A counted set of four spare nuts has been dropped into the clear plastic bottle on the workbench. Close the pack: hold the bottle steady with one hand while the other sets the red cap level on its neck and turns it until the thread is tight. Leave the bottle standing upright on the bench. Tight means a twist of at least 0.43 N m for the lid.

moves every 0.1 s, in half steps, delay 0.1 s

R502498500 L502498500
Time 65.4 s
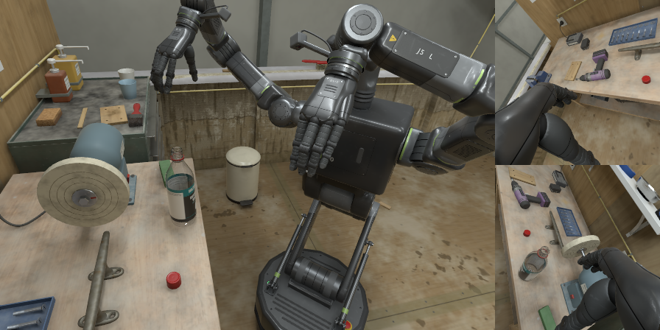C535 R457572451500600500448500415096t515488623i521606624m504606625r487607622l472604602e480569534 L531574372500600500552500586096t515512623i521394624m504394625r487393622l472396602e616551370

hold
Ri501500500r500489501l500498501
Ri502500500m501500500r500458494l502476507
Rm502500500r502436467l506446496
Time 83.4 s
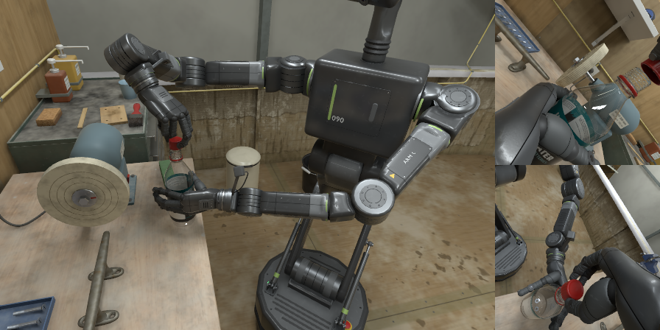C535 R458597417500600500588500453026t515525624i524566625m505566625r490543556l478542551e457578491 L453633420427500568568498573096t515511623i521395625m504394625r488394622l472396603e580620391

Li500505501m500505500r500505500l500503502
Lt500493500i500506500m500505500r500505500l500504502
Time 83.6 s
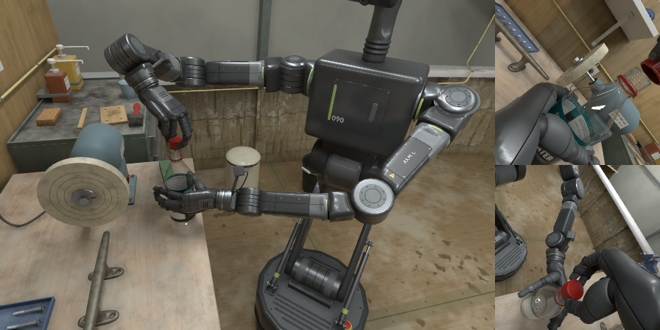C535 R458597417500600500588500453026t515525624i524566625m505566625r490543556l478542551e457578491 L453633420427500568568498573095t515508624i521399625m504398625r488398622l472399604e580620391

L502498502t500494500m500505500r500505500
Lt500494500i500504500m500505500r500505500l500503502
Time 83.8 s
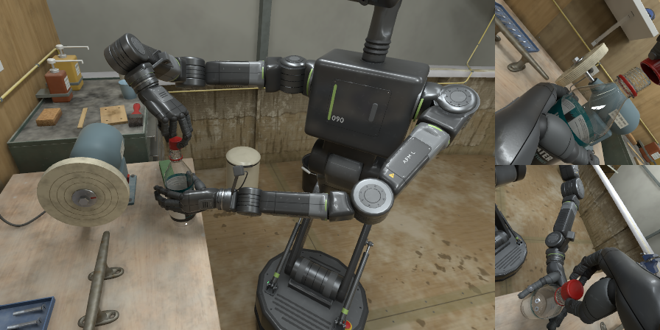C535 R458597417500600500588500453026t515525624i524566625m505566625r490543556l478542551e457578491 L453633420427500568568498573086t515503624i521403625m504401625r488402622l472401605e580620391

Lt500494500i500505500m500505500r500505500
Lt500494500i500505500m500505500r500505500l500502501
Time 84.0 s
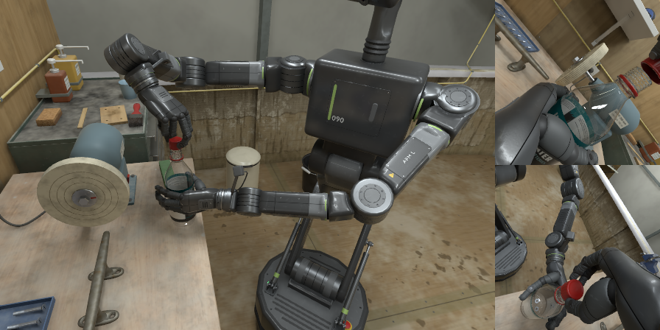C535 R458597417500600500588500453026t515525624i524566625m505566625r490543556l478542551e457578491 L453633420427500568568498573082t516501624i521405625m504404625r488404622l472402606e579620391

Lt499499500i500505500m500505500r500505500l500498499
Lt499501500i500505500m500505500r500505500
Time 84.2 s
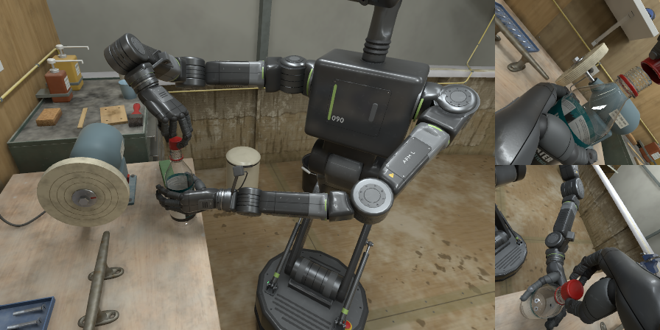C535 R458597417500600500588500453026t515525624i524566625m505566625r490543556l478542551e457578491 L453633420427500568568499573076t516499624i521409625m504407625r488408622l472403606e579620391

Li500505500m500505500r500505500
Li500505500m500505500r500505500
